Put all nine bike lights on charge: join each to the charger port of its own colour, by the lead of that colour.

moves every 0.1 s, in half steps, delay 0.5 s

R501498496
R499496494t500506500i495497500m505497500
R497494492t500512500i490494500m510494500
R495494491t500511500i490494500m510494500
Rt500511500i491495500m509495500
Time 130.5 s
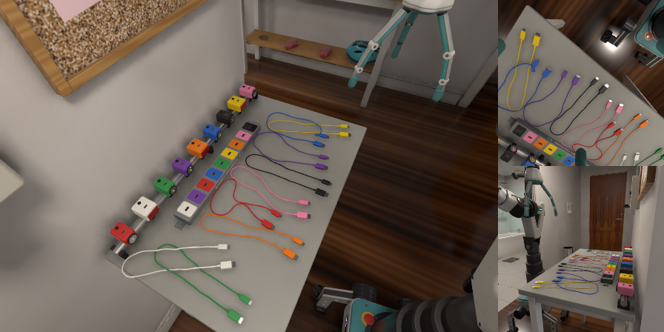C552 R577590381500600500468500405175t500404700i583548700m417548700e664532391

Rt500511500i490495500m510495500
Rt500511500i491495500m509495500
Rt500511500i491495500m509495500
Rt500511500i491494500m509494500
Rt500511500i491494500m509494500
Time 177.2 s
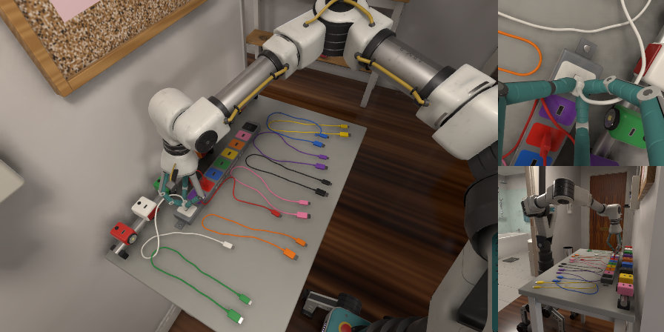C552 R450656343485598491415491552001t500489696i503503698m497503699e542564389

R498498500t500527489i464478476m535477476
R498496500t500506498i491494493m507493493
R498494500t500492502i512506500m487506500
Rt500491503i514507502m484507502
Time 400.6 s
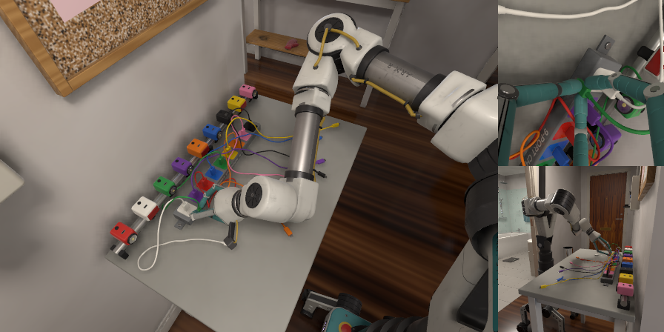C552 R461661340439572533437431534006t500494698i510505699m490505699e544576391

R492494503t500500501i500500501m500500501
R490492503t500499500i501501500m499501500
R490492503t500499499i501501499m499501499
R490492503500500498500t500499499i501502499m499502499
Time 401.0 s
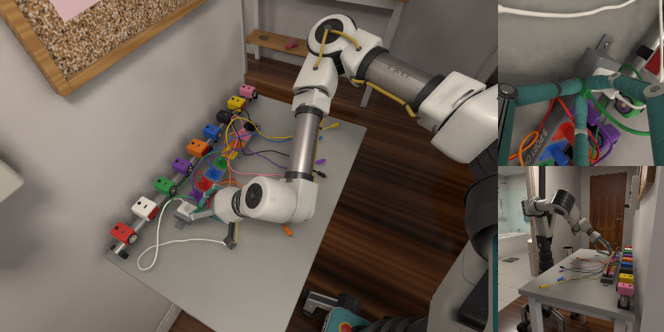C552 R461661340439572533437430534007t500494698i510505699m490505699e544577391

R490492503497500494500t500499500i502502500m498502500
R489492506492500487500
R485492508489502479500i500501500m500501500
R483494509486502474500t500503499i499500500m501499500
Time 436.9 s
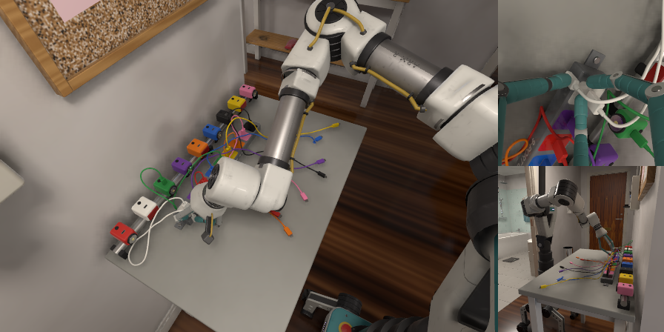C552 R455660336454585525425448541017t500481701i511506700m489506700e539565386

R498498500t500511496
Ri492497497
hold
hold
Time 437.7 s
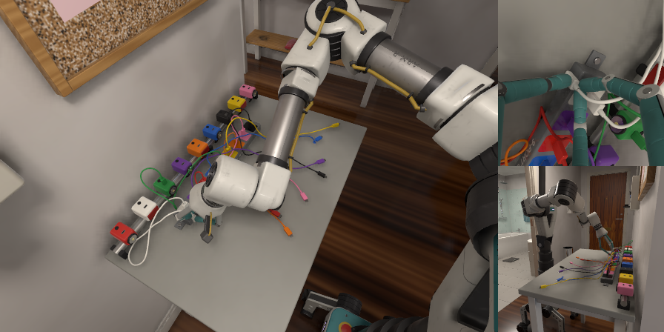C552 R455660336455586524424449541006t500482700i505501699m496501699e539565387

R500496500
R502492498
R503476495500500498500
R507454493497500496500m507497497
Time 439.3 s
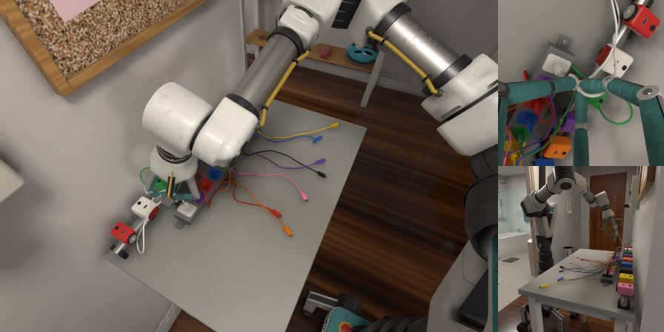C552 R448629334470594516417466545002t500487698i504502699m497502698e540546381

R481540509t500518493i476487488m523487488
Rt500519493i475486487m524486487
Rt500520492i474485486m525485486
Rt500521492i473485485m527484485
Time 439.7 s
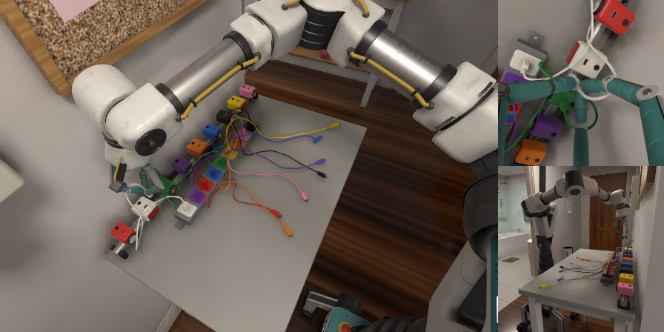C552 R431633339481598511414478546001t500487698i504502699m497502698e529550372

Rt500522491i472484484m528484484
Rt500523491i470483483m529483484
R507498493i469483482m530482482
R520498485t500524490i469482481m530481482
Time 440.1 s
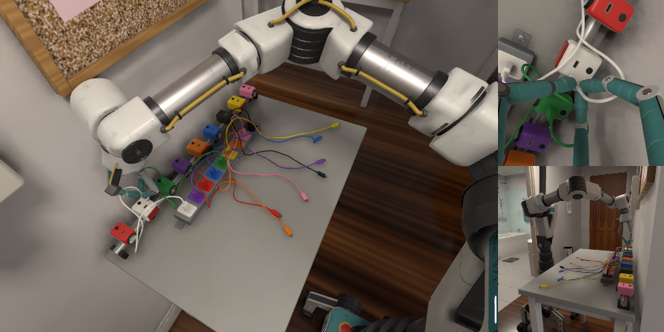C552 R427639341482598510414479547001t500488698i504502699m497502698e525556370

R533496479t500525489i467481480m532481481
R539496476t500526489i466481479m533480480
R533496479t500527488i465480478m534480478
R520498485t500525489i463480477m536480478
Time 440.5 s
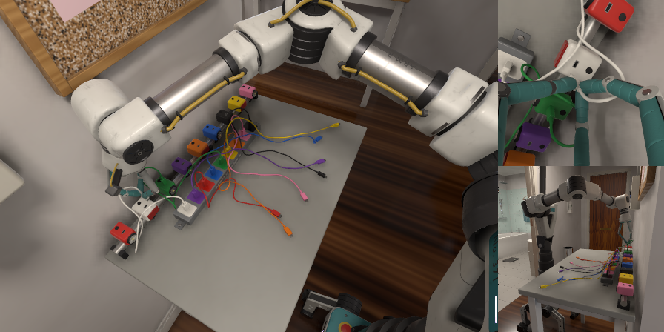C552 R427639341482598510414479547000t500488698i503502698m498503698e525556370

R509498493t500526489i462479476m537479477
hold
Rm537478476
hold
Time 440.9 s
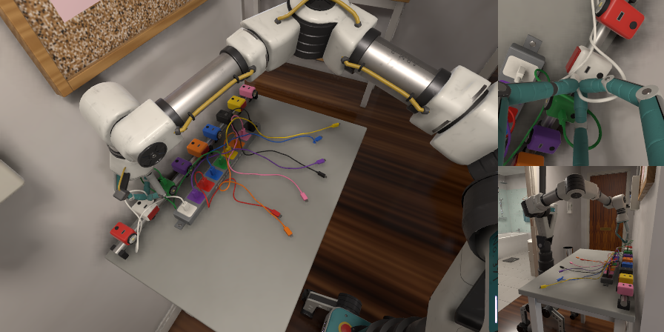C552 R432639338481598510414479547000t500491696i504501699m497502698e527555372

hold
hold
hold
hold
hold
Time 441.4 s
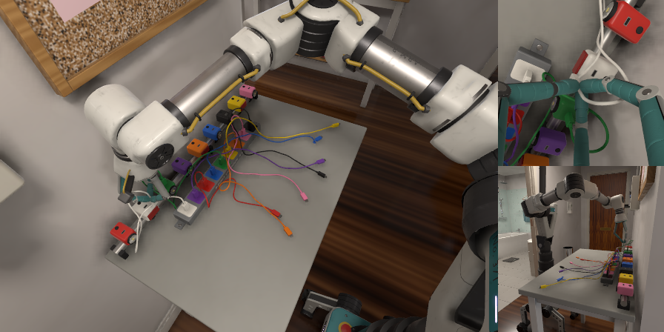C552 R434639337481598510414479547000t500491696i504502699m497503699e528554373

hold
hold
hold
hold
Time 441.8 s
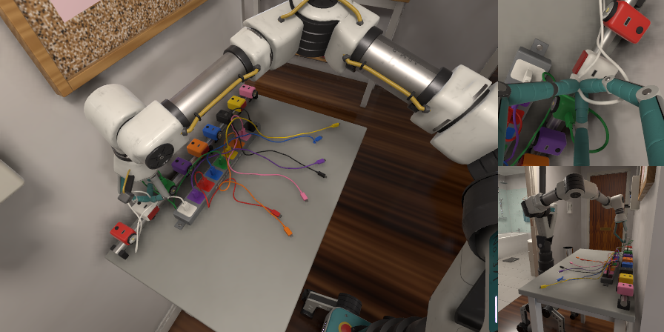C552 R434639337481598510414479547000t500491696i504502699m497503698e528554373

hold
hold
hold
hold
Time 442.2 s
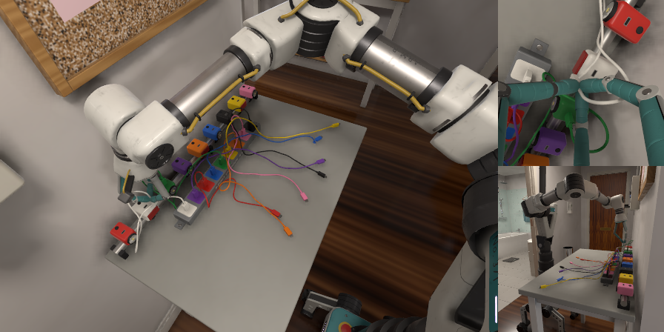C552 R434639337481598510414479547000t500491696i504502699m497503698e528554373

Rt500521492i467482481m529480482
R502492498t500517495i473485485m524483486
R502488500498502500500
R498480500496502503500t500517494
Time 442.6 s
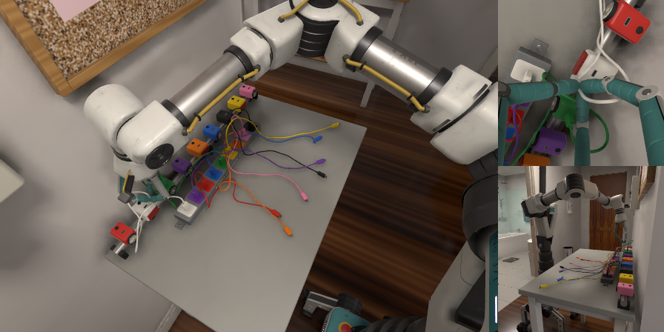C552 R434639337481598510414479547000t500491696i504502699m499504698e528554373

R494476503497502505500t500518493i471486484
R486476504497502505500e500494498
R478482503497504505500e497496494
R474494502497504505500
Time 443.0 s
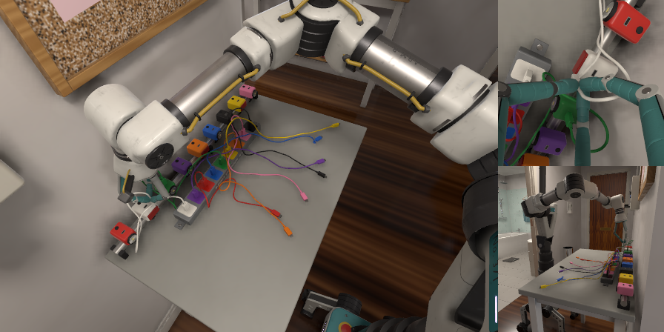C552 R434639337481598510414479547000t500490697i505500699m499504698e528554373

R476508500497504505500
R478516501497502505500
R484520500497502505500
R488522498497502507500
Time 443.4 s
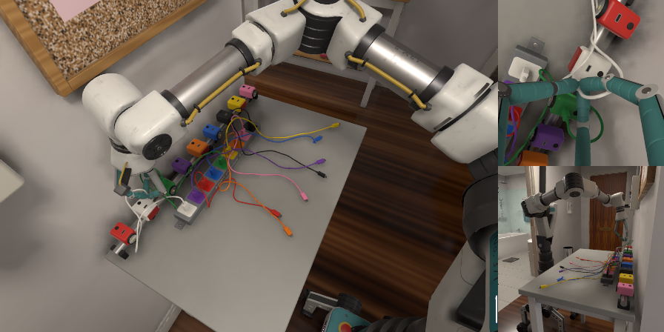C552 R433635338480598508415478548000t500490697i505500699m499504698e529553374

R492524497497504507500
R495520497497504505500
R500514498496502503500
R502510498
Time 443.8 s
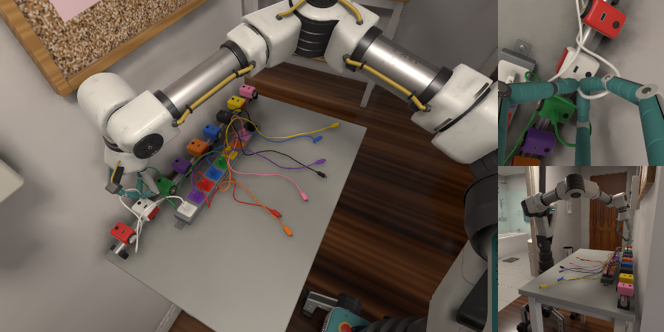C552 R428637338477597506417477551000t500490697i505500699m499504698e528554372

R500506498
R500504498
R500504498
R500504498
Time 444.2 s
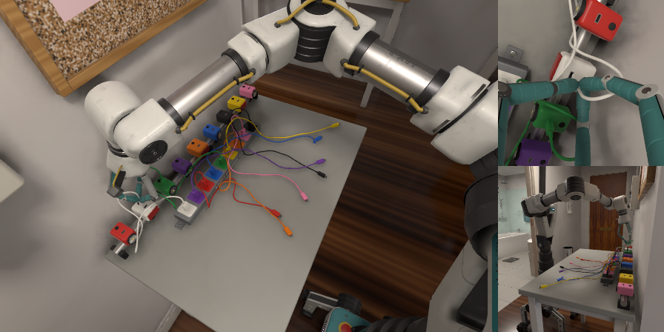C552 R426641338475597505418476553000t500490697i505500699m499504698e527557373

R502506498
Rt500521492i467484482m528481483
Rt500524490i464481479m532479480
Rt500527488i460479475m535476476
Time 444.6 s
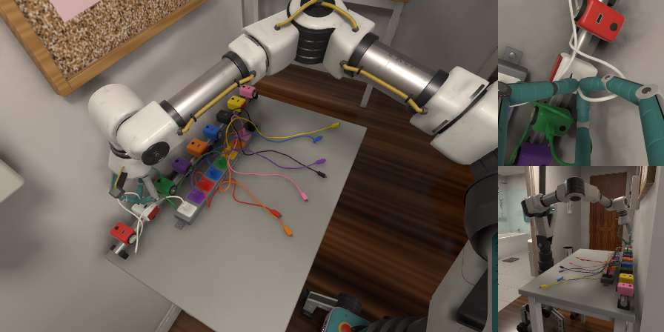C552 R426642338474597504419476553000t500490697i505500699m499504698e528558374

hold
hold
R502500498t500524490i463481478m531478480
R502498498500502500500t500522491i466482480m529480482
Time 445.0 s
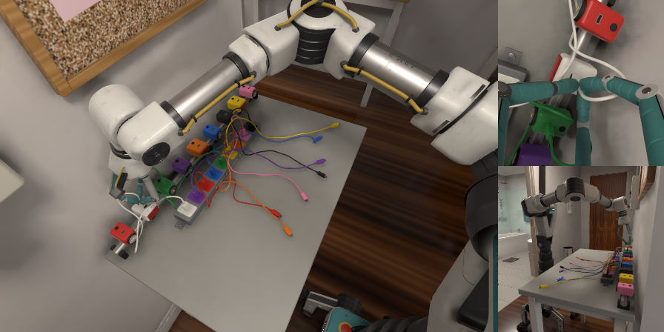C552 R426642338474596504419476553000t500491697i505501699m499504698e527559374

R502496498500512500500t500520492i467483482m527481483
R502494498498524498500t500519492i469484482m526481484
R501494496498530498500t500516494i473487486m522484487e492490487
R501494496498530498500t500511497i478490490m517487491
R502496498498528498500i479490490m516487491
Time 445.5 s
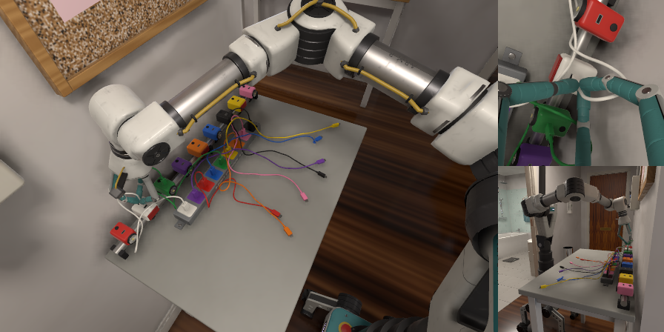C552 R426642338474597504419476553000t500491697i505501699m499504698e528559374

R502498498498526498500
R502498498498530498500i479491490m514488492
R502498498498532498500
R504496497498524500500
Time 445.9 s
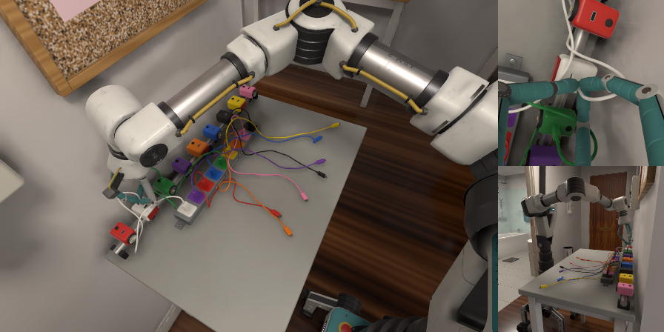C552 R426642338475597506426477563000t500490697i505500699m499504698e527558373

hold
R502498498
hold
Rt500505499i486499496m503492498
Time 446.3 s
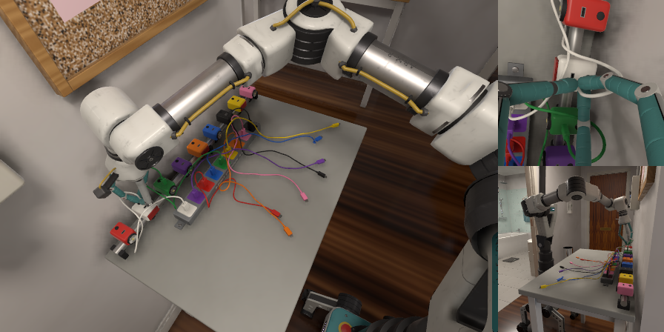C552 R426642338478597508438479575001t500490698i506498699m501504698e526557371

Rt500494502i497506501m493498503
R502494498i494504501m496496503
R504488497t500498501i495504500m496496501
R505478495t500509497i486498494m510491494
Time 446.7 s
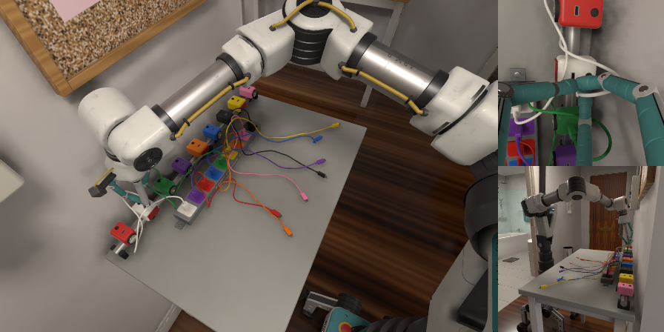C552 R427642339478597509444480580001t500492697i505495698m505503696e525557371

R507470495t500501500i494502499m503496499
R513462490t500503501i495502500m504496500
R522460487
R534460481498498498500t500505500
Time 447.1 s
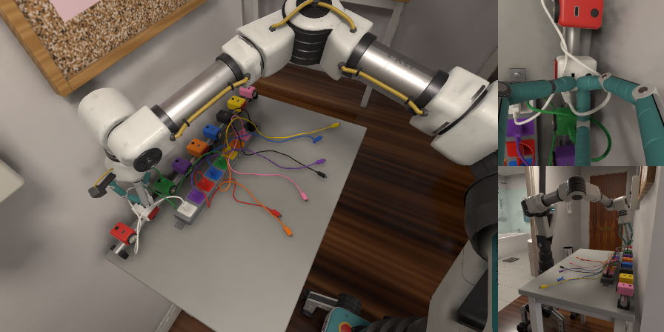C552 R427642339478597509444480580003t500487699i504497700m498504701e525557371

R547466475495496495500t500507500e520476515
R547474475493492491500
R534486483493494493500t500508499
Rt500509498
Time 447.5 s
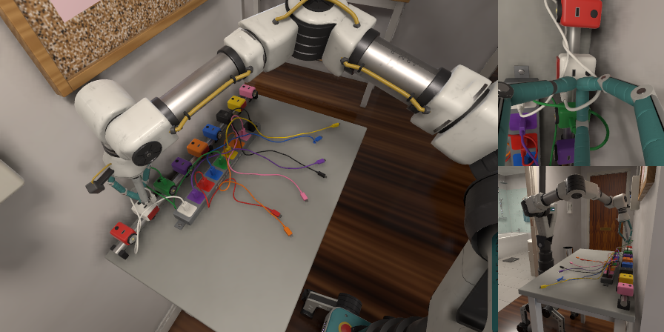C552 R428637338478597509444480580001t500489700i504498701m497504702e526555371

R504498497t500507497i490497496m509493495
Rt500515494i479490491m520487490
Rt500523490i470483484m529481484
Rt500525488i467482481m532480481
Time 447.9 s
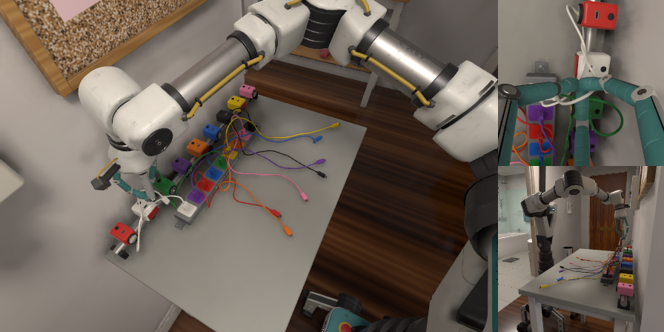C552 R435632334481598506441483579000t500492701i505500701m496504702e530551373

hold
hold
Rt500523490
hold
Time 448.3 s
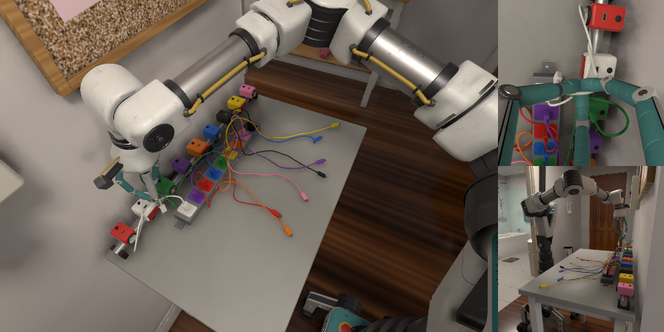C552 R436632334482598504440485579000t500495700i504501701m497503702e531550374

hold
hold
R507498493
R515496490
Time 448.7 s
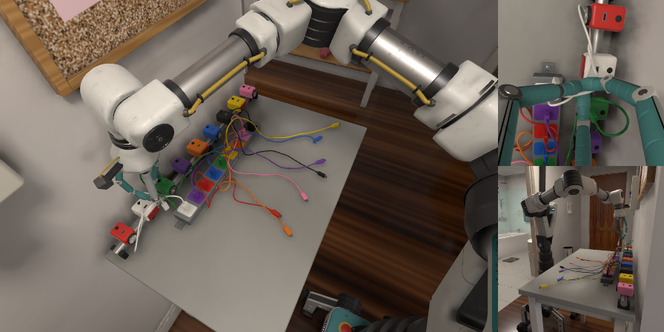C552 R436632334482598504440485579000t500497699i505501701m499504701e530550374

R522496487500500498500
R528496484
R533498479497500496500
R541500474497500496500
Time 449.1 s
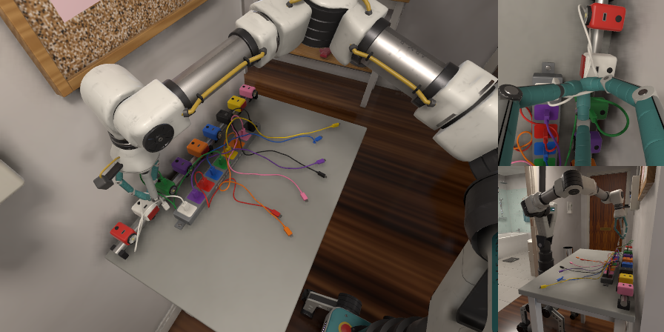C552 R436632334482598504440485579000t500497699i505501701m499504701e530550374

R548502471497500494500
R554504468497500494500e514496512
R560508467497500494500e516496514
R566510464497500494500e518492514
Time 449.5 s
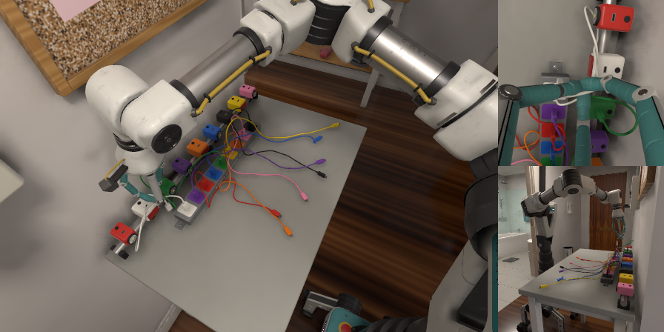C552 R440632332482598504440486579000t500497699i505501701m499504701e532550375

R569516464497500492500
R569516464497500492500
R569520464495500493500
R567522464495500493500
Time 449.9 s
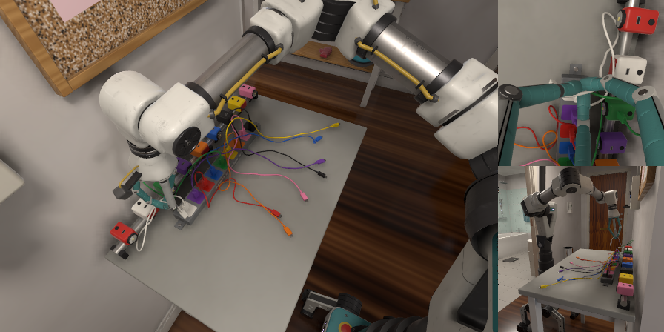C552 R448632327485599502440489579000t500497699i505501701m499504701e534549377

R567524464497500492500
R566528464497500492500e512506512
R566530464497500492500e512506512
R564532468e510508511
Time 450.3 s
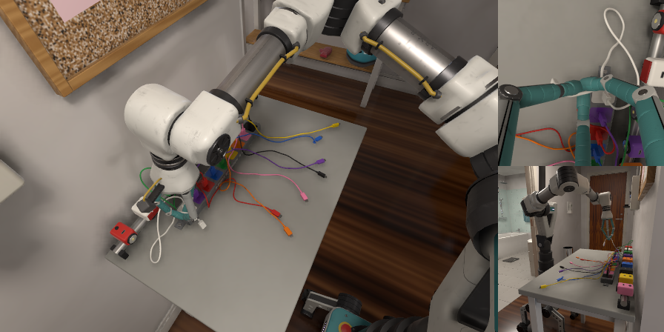C552 R460635322489599501439492579000t500497699i505501701m499504701e537548380

R562534471497500494500
R557536474497500494500
R551534474495500493500
R543532478
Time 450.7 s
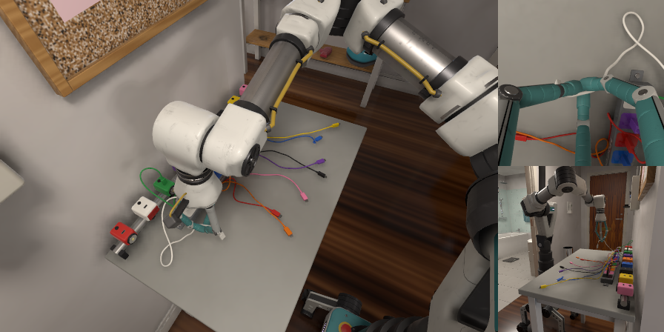C552 R472640316492600499439497579000t500497699i505501701m499504701e539549382

R538530480497500494500
R532526485
R525522488499500496500
R519518491
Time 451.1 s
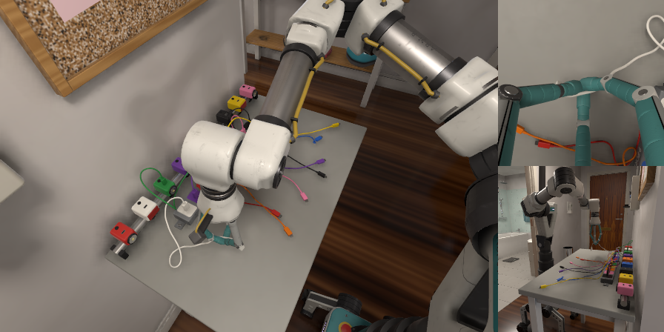C552 R483646311496600497439500579000t500497699i505501701m499504701e540551384

R511510492
hold
hold
hold
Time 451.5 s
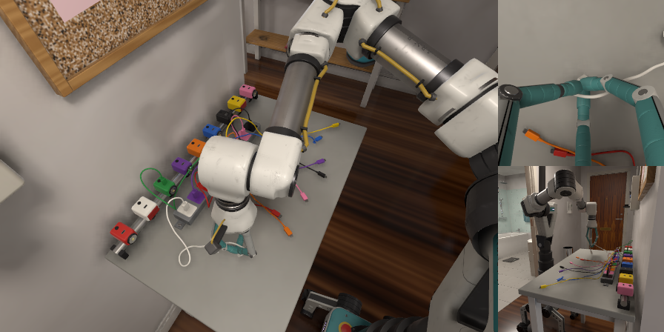C552 R489652309499600495439503579000t500497699i505501701m499504701e540554385

R494500501t500527487i461479477m536476477
R487502506t500539478i446471461m550468461
R479504511t500542475i443470456m552466457
R472508514m544465460
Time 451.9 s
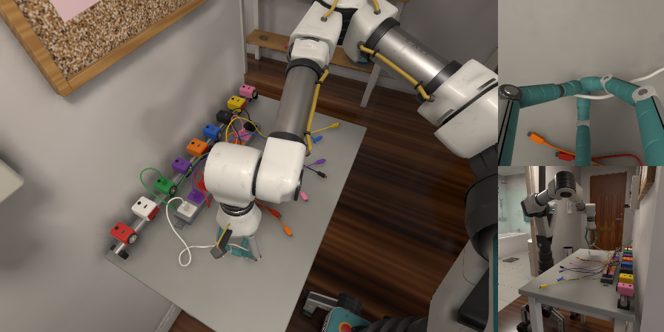C552 R491653308499600495439503579000t500497699i505501701m499504701e540555385

R468512515t500515492i473496483m508480490e496510501
R464518515500500500500t500505499i482503493m495489504e494510499
R462522516
R464526517t500506497i480502489m497487498
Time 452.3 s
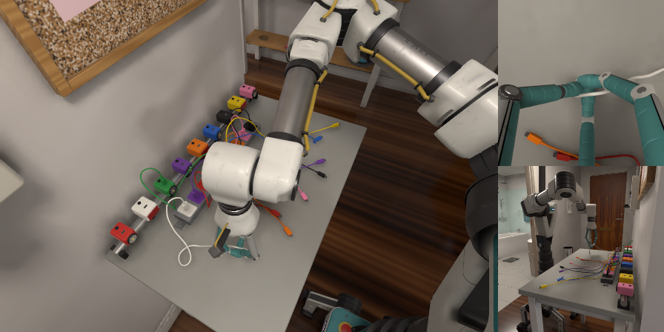C552 R490654309499600495439504579024t500512691i492484692m525499689e540556385

R470530515i479501488
R477530509i481499489m499490497
R485528506t500494503i494506498m487497506
R490522501t500470512i521521512m462512519
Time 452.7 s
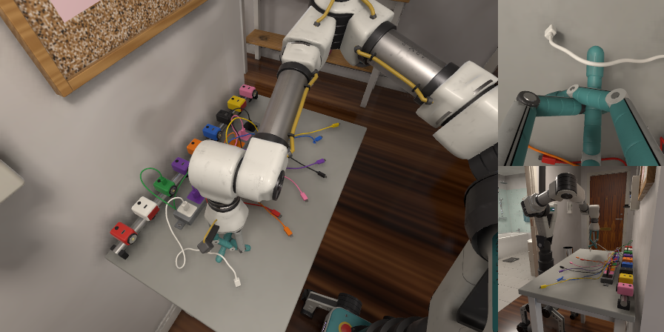C552 R484656311500600495439504579062t500528683i476472681m545489675e539557384

R496514501t500454516i539532517m449519523
R500506500t500459513i540533516m446519521
R502500502t500474507m464511510
R504498501i506514502m482505503
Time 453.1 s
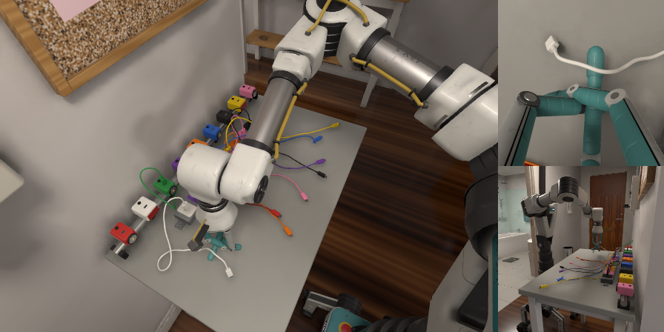C552 R479662314500600495439504579062t500528683i476472681m546489674e537560383

R505498505
R505498507m498500500
R506498513
R509498517
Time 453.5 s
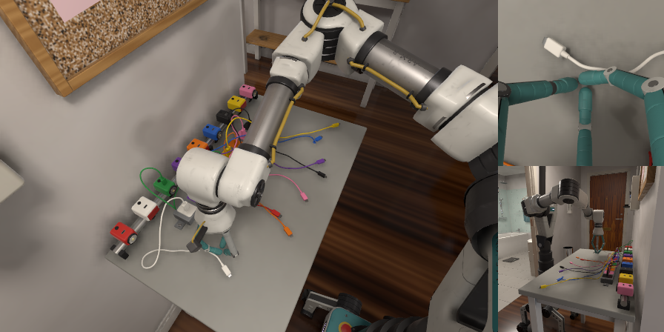C552 R478664315500600495439504579016t500483699i516503698m492508698e536563383

R509498519
R511496519t500502499i498499500m501499500
R510484513t500505499i495497499m505497499
R509470505t500501500i499500500m501499500
